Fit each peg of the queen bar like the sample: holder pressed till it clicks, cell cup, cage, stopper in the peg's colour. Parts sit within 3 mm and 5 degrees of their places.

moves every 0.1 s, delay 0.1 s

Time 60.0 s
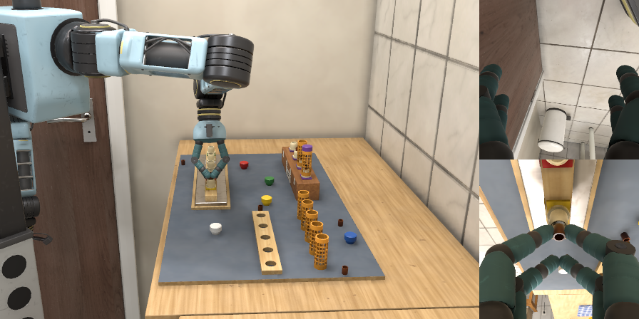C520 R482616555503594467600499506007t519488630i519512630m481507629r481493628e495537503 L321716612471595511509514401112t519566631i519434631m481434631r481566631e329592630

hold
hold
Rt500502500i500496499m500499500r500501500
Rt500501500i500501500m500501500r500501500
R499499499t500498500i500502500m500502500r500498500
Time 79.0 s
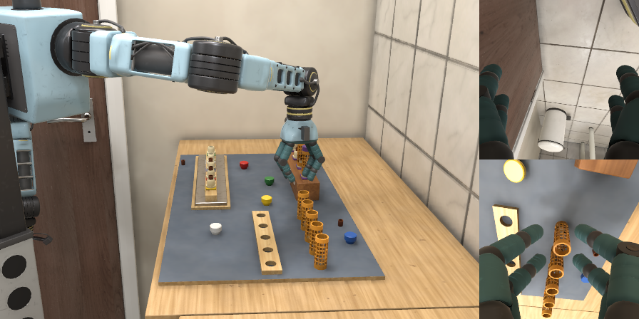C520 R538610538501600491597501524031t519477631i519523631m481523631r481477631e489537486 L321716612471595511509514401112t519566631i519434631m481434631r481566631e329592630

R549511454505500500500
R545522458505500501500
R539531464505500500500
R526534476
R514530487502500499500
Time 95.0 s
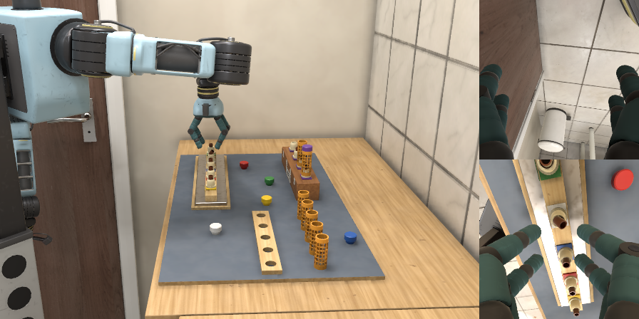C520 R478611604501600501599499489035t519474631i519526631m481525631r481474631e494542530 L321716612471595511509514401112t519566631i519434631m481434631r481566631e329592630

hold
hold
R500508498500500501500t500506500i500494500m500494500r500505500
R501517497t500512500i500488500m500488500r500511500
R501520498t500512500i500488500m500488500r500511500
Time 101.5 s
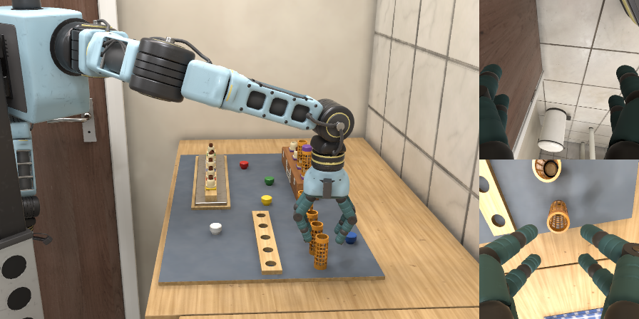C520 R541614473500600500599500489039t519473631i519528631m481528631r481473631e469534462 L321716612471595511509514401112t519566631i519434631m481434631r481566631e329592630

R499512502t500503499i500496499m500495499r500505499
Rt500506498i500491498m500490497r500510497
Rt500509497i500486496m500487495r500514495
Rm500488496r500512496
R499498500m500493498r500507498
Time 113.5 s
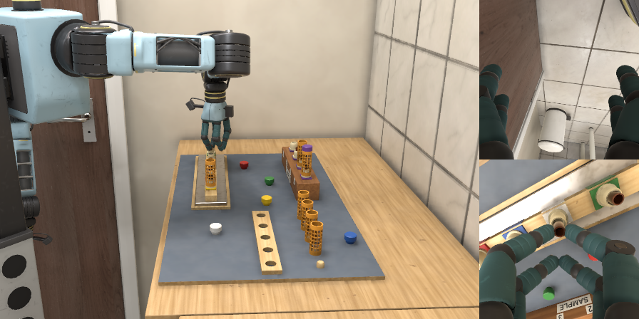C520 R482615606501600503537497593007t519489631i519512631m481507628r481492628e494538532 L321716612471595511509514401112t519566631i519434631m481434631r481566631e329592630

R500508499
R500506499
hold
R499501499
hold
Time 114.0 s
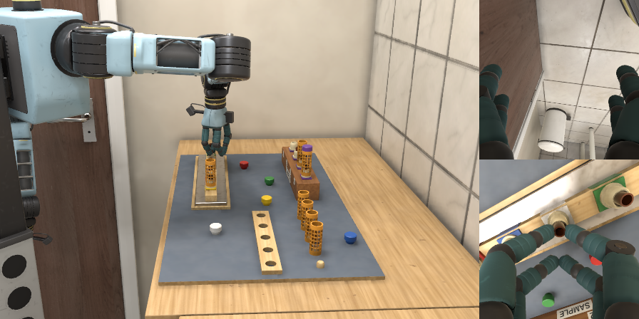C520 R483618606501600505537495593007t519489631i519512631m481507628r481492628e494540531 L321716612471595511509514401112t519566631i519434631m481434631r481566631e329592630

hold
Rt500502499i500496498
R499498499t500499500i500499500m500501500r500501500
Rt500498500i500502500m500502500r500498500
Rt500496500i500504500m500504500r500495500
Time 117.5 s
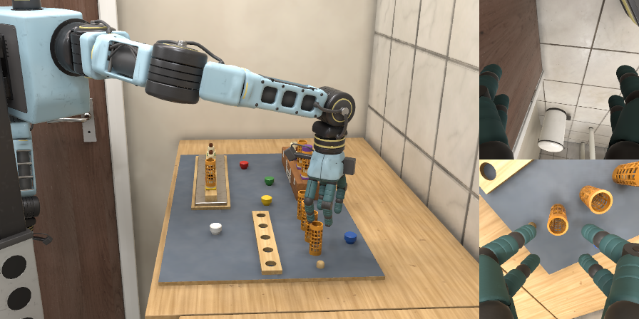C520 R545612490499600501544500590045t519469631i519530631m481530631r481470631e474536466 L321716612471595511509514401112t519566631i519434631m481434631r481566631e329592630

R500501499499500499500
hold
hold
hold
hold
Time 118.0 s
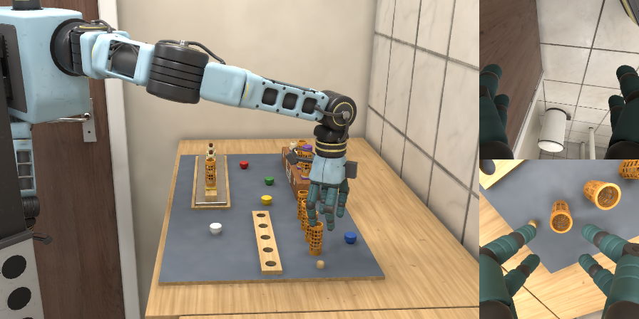C520 R545613489500600500544500590045t519469631i519530631m481530631r481470631e475536466 L321716612471595511509514401112t519566631i519434631m481434631r481566631e329592630

R498498501
hold
hold
hold
R498510502t500506500i500494500m500495500r500506500
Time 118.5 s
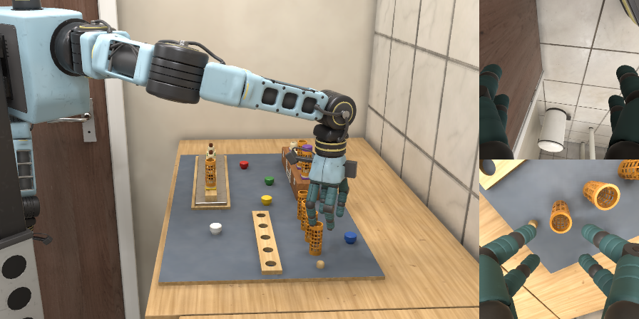C520 R545612489500600500544500590045t519469631i519530631m481530631r481470631e475536466 L321716612471595511509514401112t519566631i519434631m481434631r481566631e329592630

R498519503t500512500i500488500m500489500r500512500
R498519503t500512500i500488500m500489500r500512500
R499511501t500501500i500497500m500497500r500503500
R499504501t500505499i500492498m500492499r500508498
Rt500508498i500488496m500488497r500512496
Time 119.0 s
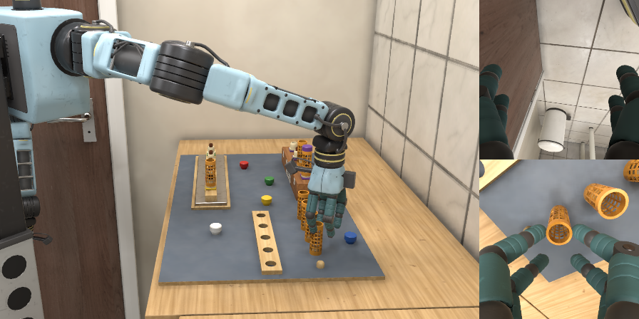C520 R545618490500600500544500590026t519479631i519521631m481521631r481480631e476536468 L321716612471595511509514401112t519566631i519434631m481434631r481566631e329592630

Rt500509497i500487496m500487496r500513496
R498498500t500509498i500487496m500491497r500509497
R498492500i500486495
R499485500t500506499i500490497m500502501r500499501
R499475500t500503499i500494498m500506502r500494502
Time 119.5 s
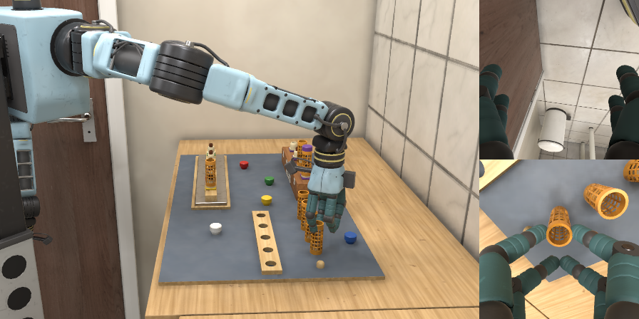C520 R545618490500600500544500590020t519482631i519519631m481508627r481493627e476536468 L321716612471595511509514401112t519566631i519434631m481434631r481566631e329592630

R497469501i500495499m500506502
R494461506500498500500r500495502
R489457514500495500500t500505498i500492498m500501500r500499500e491501493
R481459527500491500500t500506498i500490497m500498499r500502499e491502492
R473466540500488501500t500506498i500489497m500496499r500504499e493502494
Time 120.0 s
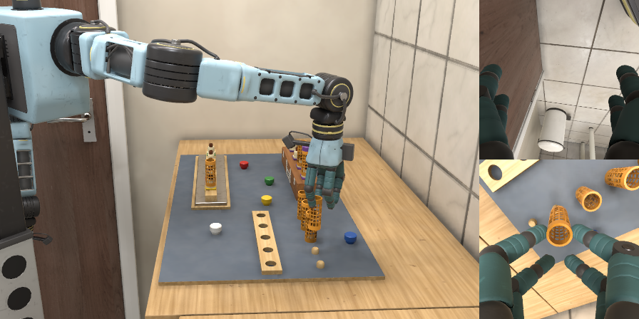C520 R543603493501600500541500591021t519482631i519519631m481513629r481488629e473535465 L321716612471595511509514401112t519566631i519434631m481434631r481566631e329592630

R467476549500486501500t500507498i500487496m500495499r500505499e496501497
R464483554500484501500t500508497i500486495m500495498r500505498
R462488556500484501500r500504498
R461491557500484501500m500498499
R461492557501484501500t500508498
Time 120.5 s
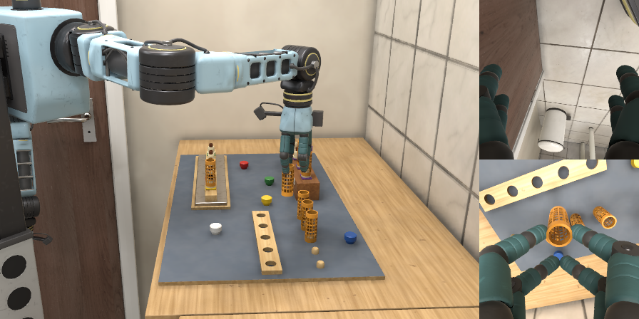C520 R529594514501600499521501598020t519482630i519519631m481508627r481493627e471536463 L321716612471595511509514401112t519566631i519434631m481434631r481566631e329592630

R461492558501484501500
R460493557501484501500
R460493557501485501500
R460493557501484501500r500500501
R460492557501484501500t500507498i500488496m500500501r500499501
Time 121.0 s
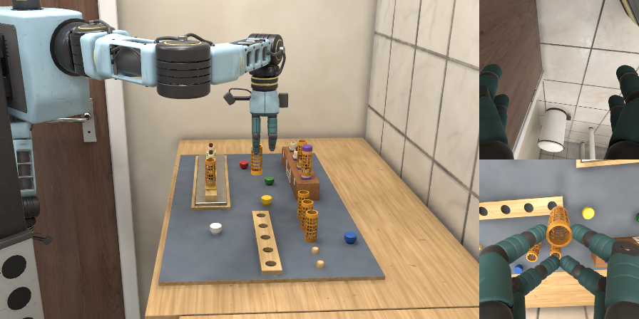C520 R513590538500600500498500600020t519482631i519519631m481508627r481493627e477534469 L321716612471595511509514401112t519566631i519434631m481434631r481566631e329592630

R460492557501484500500i500489497m500501501
R460493557500485500500t500506498i500491497m500503501r500498501
R460497557500484501500t500504499i500492498m500504501r500496501e527493546 Le500499500
R460502556501484501500t500503499i500494498m500505501r500495501
R463513552501484501500m500504501r500496501
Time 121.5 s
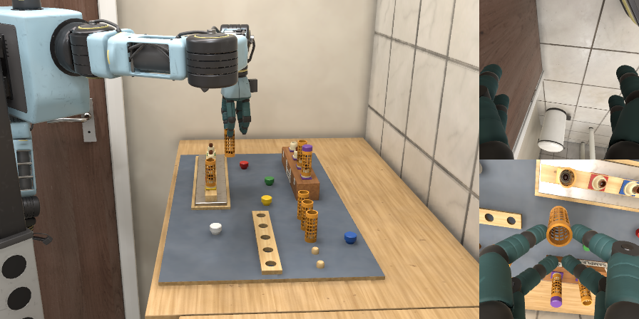C520 R496588562500600499475501597021t519482631i519519631m481511628r481490628e488533484 L321716612471595511509514401112t519566631i519434631m481434631r481566631e329592630

R467523545501486501500t500506498i500490497m500499500r500501500
R476529531501490501500t500508497i500486495m500494498r500506498
R486527517t500509497
R494519506i500485495m500495498r500505498
hold
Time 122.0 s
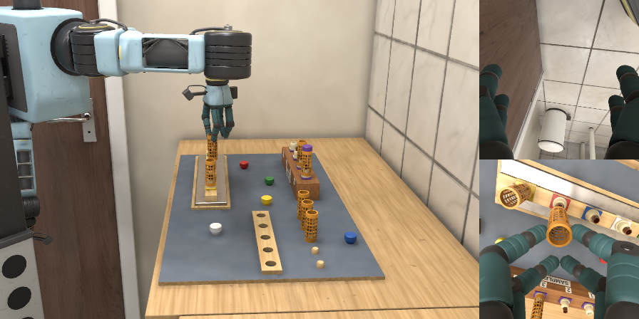C520 R485596577500600499460501592020t519482630i519519631m481509628r481492628e495533501 L321716612471595511509514401112t519566631i519434631m481434631r481566631e329592630

Rt500507498i500488496m500501500r500499500
Rt500504499i500493498m500505502r500495502
Rt500503499i500494498m500506502r500494502
hold
Rt500504499i500493498m500502501r500498501
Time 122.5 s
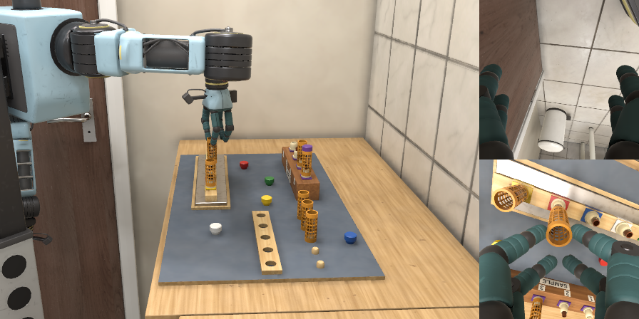C520 R485599578500600500460500592021t519481631i519519631m481512629r481489629e495534502 L321716612471595511509514401112t519566631i519434631m481434631r481566631e329592630

hold
R499500498
hold
hold
hold
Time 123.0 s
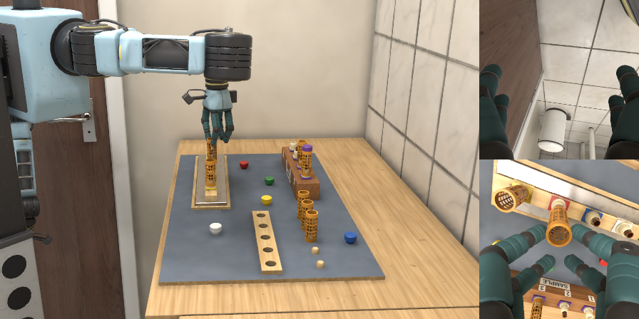C520 R485599577500600500460500592021t519481631i519519631m481513629r481488629e495534502 L321716612471595511509514401112t519566631i519434631m481434631r481566631e329592630

R498502499
R497504499
R497508498
R497510499
R498512499
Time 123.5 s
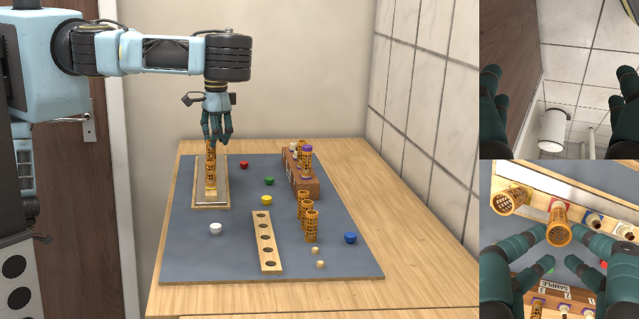C520 R484601577500600500460500592021t519481631i519519631m481513629r481488629e495535502 L321716612471595511509514401112t519566631i519434631m481434631r481566631e329592630

R499512499
R499512499
R499512499
R499510499
R500508500
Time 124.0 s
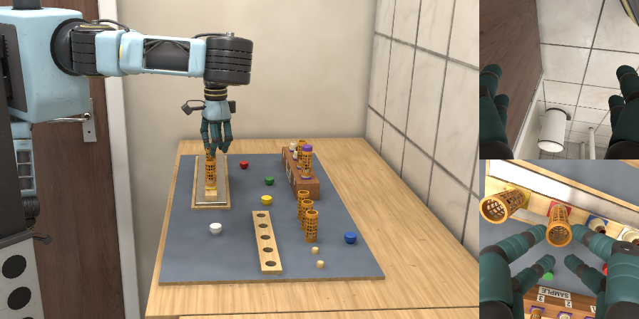C520 R484606577500600500460500592021t519481631i519519631m481513629r481488629e495536502 L321716612471595511509514401112t519566631i519434631m481434631r481566631e329592630

hold
hold
R499500499
hold
hold
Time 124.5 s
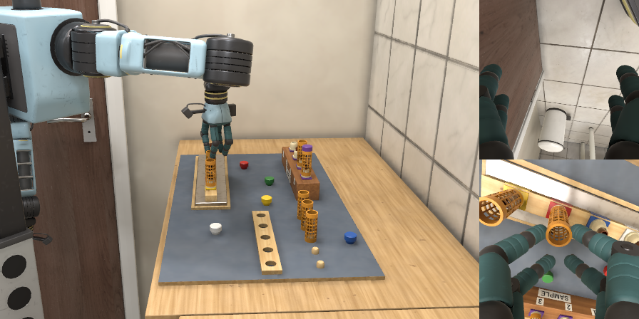C520 R484608577500600500460500592021t519481631i519519631m481513629r481488629e495537503 L321716612471595511509514401112t519566631i519434631m481434631r481566631e329592630

R499499499t500502500i500496499
Rt501500500i500501500
Rt500498500i500502500m500502500r500498500
R500497499t500496500i500504500m500505500r500495500
R500489499t499489500i500510500m500513501r500486501
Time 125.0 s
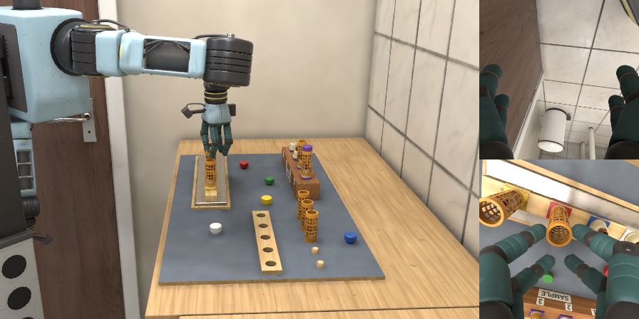C520 R484608577500600500460500592025t519479631i519521631m481514629r481487629e495537502 L321716612471595511509514401112t519566631i519434631m481434631r481566631e329592630

R502479496500501499500t500491500i500510500m500514501r500485501
R511472485500505500500i500507500m500511501r500488501
R522471471500510500500m500507501r500493501
R533480458500515500500
R539493450499517500500r500498500
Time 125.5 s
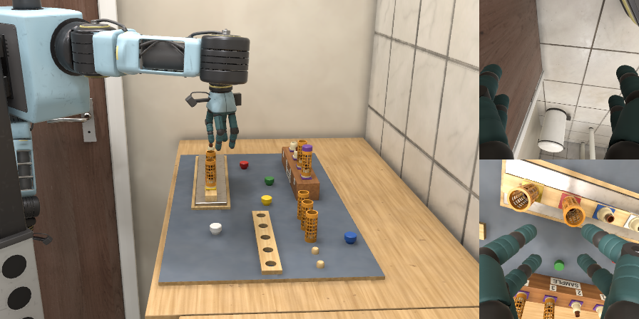C520 R489599571500600501467499594044t519470631i519530631m481529631r481471631e493535497 L321716612471595511509514401112t519566631i519434631m481434631r481566631e329592630

R541504447499517500500
R541510447499517500500r500499500
R541512447499518499500
R540513447499518499500
R540512447499518499500
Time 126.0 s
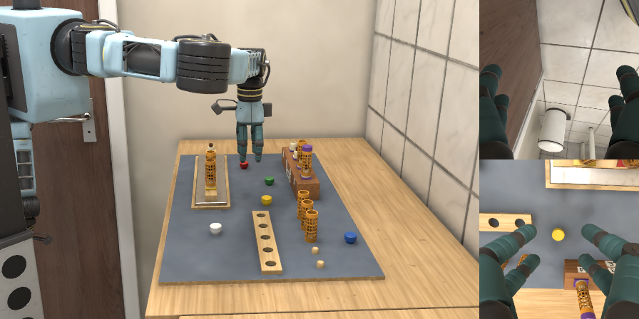C520 R506600551499600500489500599044t519470631i519530631m481530631r481470631e485535478 L321716612471595511509514401112t519566631i519434631m481434631r481566631e329592630

R540512447499517499500
R540512448500517499500
R540513448500517500500e489503488 Le500500500
R539513448500518500500
R539512448499518499500
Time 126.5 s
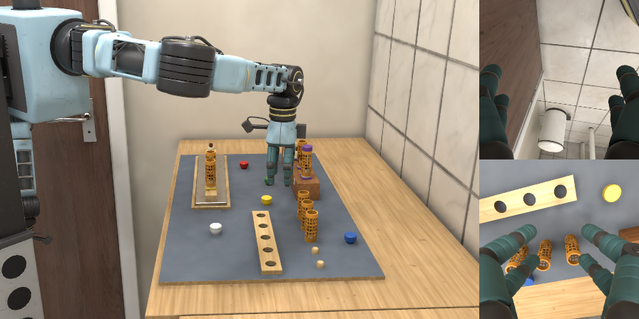C520 R524606529499600500516500599044t519470631i519530631m481530631r481470631e478535470 L321716612471595511509514401112t519566631i519434631m481434631r481566631e329592630

R538512449499517499500
R537511451499516499500
R531509460499514499500
R522507470499510499500
R512503484499506499500
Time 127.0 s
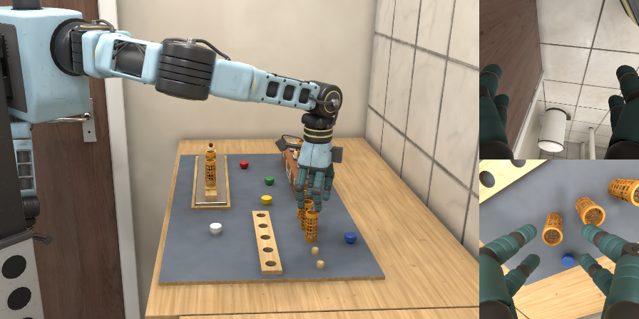C520 R541611508499600500540500592044t519470631i519530631m481530631r481470631e478535469 L321716612471595511509514401112t519566631i519434631m481434631r481566631e329592630

hold
R500499499
hold
hold
hold
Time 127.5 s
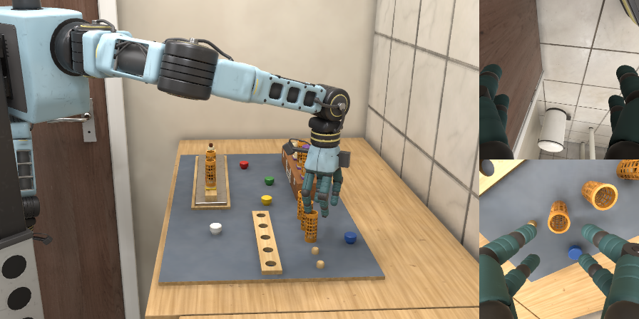C520 R544612503500600499545501590044t519470631i519530631m481530631r481470631e479535470 L321716612471595511509514401112t519566631i519434631m481434631r481566631e329592630

hold
R498499501
hold
hold
hold
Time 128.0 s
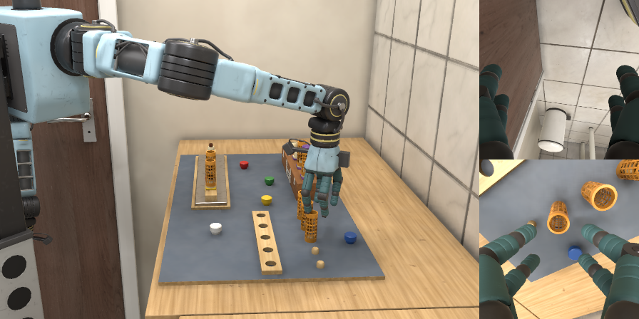C520 R544612504500600499545501590044t519470631i519530631m481530631r481470631e479535470 L321716612471595511509514401112t519566631i519434631m481434631r481566631e329592630

R498509500t500506500i500494500m500494500r500506500
R498518500501500500500t500512500i500488500m500488500r500512500
R498519500t500509500i500491500m500491500r500509500
R498512500t500504499i500493499m500494499r500506499
Rt500503500i500496500m500496500r500504500
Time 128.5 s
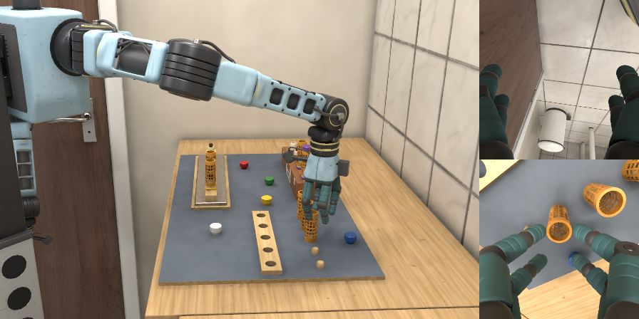C520 R544618504500600500544500590025t519480631i519521631m481521631r481479631e480536472 L321716612471595511509514401112t519566631i519434631m481434631r481566631e329592630

Rt500503499i500495499m500496499r500504499
Rt500506498i500491497m500492497r500508497
R499498500t500509497i500487495m500489496r500511496
R499493500
R499485500i500487496m500494498r500506498
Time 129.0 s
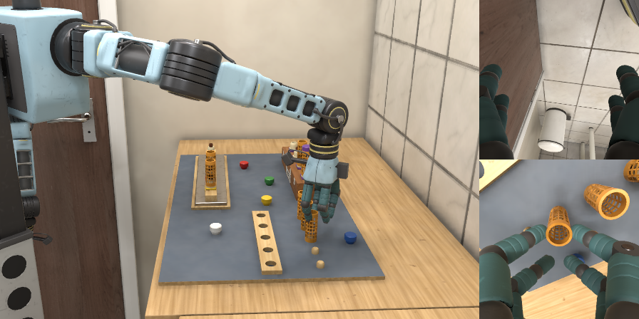C520 R544618504500600500544500590021t519482630i519519631m481513629r481487628e480536472 L321716612471595511509514401112t519566631i519434631m481434631r481566631e329592630

R498476500500500499500
R497468500
R494461506500497500500
R489456514500494500500
R480459529500490500500
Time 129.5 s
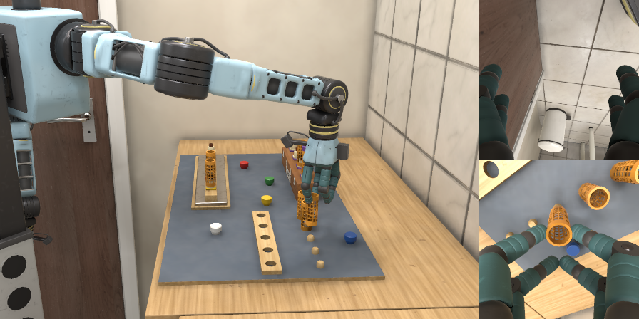C520 R543606505500600500543500590021t519482630i519519631m481508627r481492627e477535469 L321716612471595511509514401112t519566631i519434631m481434631r481566631e329592630

R472466542500488500500
R466475552500486500500
R463483556500485501500
R462488557500484501500
R461491558500484501500
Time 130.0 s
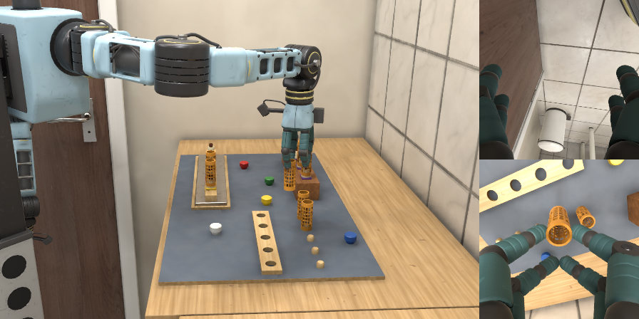C520 R531594523501600500525500597021t519482630i519519631m481508627r481492627e477534468 L321716612471595511509514401112t519566631i519434631m481434631r481566631e329592630

R461492558500484501500
R460493559500484501500
R460492558501484501500
R460492558501485500500
R460492558501485500500e522496535 Le500500500
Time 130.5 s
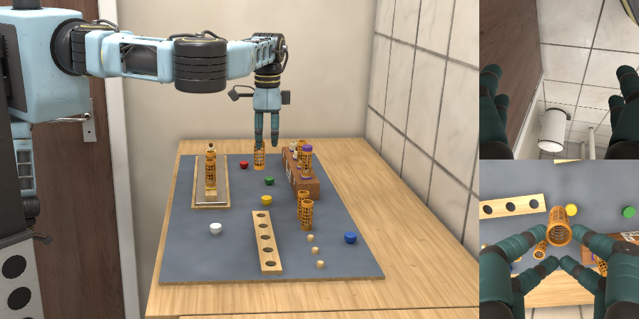C520 R516591546500600500504500600021t519482630i519519631m481508627r481492627e484534476 L321716612471595511509514401112t519566631i519434631m481434631r481566631e329592630

R460492558501485500500e522493541
R460492557501484501500
R460493557500484501500
R460496557500484501500
R461500557501485500500
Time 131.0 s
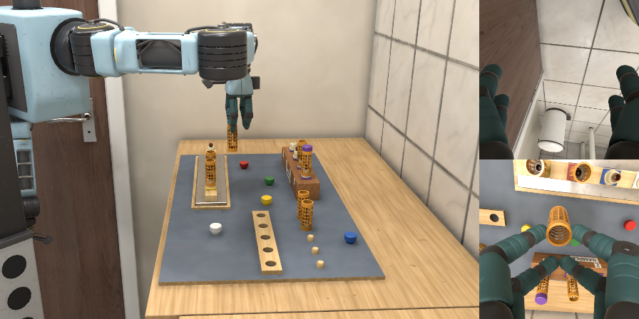C520 R498588573500600500479500598021t519482630i519519631m481508627r481492627e493532494 L321716612471595511509514401112t519566631i519434631m481434631r481566631e329592630

R463512553501485500500e509500554
R467523546501486501500e505504550
R477529532501490501500
R487528517
R495519506
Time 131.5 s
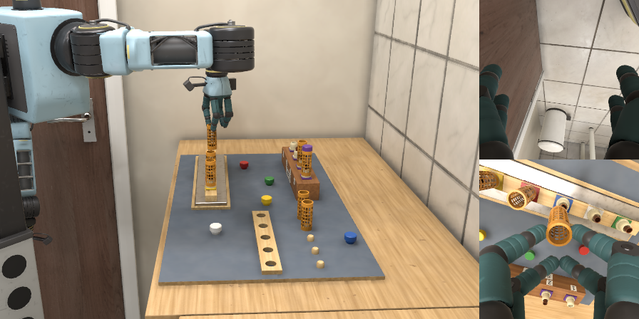C520 R484595593500600499460501592021t519482630i519519631m481508627r481492627e496533517 L321716612471595511509514401112t519566631i519434631m481434631r481566631e329592630

hold
hold
hold
hold
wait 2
R500500498
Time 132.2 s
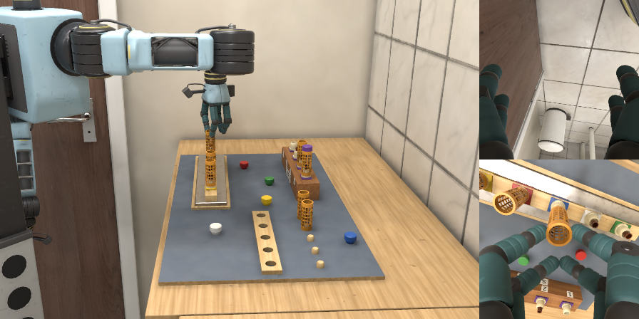C520 R483599594500600500460499592021t519482630i519519631m481508627r481492627e496534518 L321716612471595511509514401112t519566631i519434631m481434631r481566631e329592630

hold
hold
hold
R499506499
R499513498
R499517498
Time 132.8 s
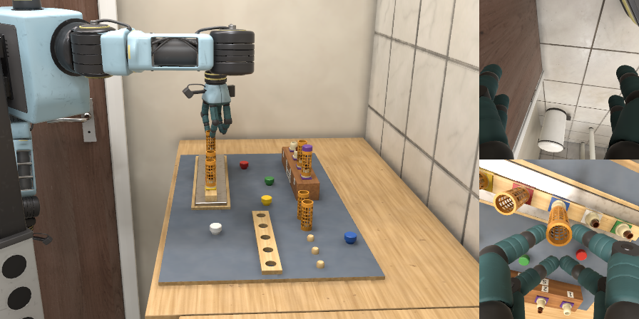C520 R483599593500600501460499592021t519482630i519519631m481508627r481492627e496535518 L321716612471595511509514401112t519566631i519434631m481434631r481566631e329592630

R500516498
R499513499
R499512499
R499509500
R499508499
